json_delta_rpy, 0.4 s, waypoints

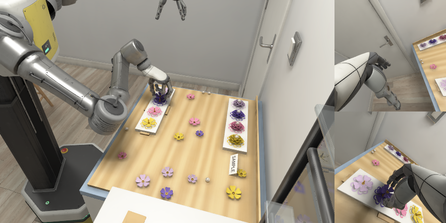R 578 -65 74, 1 0 -100, 92 -38 1, 43, tips 13 20 134, 26 79 135, 7 79 136, -11 43 69. L 643 190 335, 0 0 -100, -100 0 0, 104, tips 9 10 133, 25 -112 135, 6 -113 135, -11 -113 131. Base. Camera 524 -952 702, 8 77 -64, 100 -9 1

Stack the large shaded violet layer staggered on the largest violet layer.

{"right": {"position": {"x": -1.5, "y": -0.2, "z": -5.7}, "grip": 0.40, "thumb": {"thumb_x": 0.0, "thumb_y": 1.7, "thumb_z": -0.1}, "index": {"index_x": -0.2, "index_y": -0.4, "index_z": -0.1}, "middle": {"middle_x": 0.0, "middle_y": -1.1, "middle_z": -0.2}, "ring": {"ring_x": 0.0, "ring_y": 0.0, "ring_z": -0.1}}, "left": {"position": {"x": 0.1, "y": 0.3, "z": -0.1}}, "base": {"forward": 0.0, "left": 0.1, "turn_left": 0.0}}
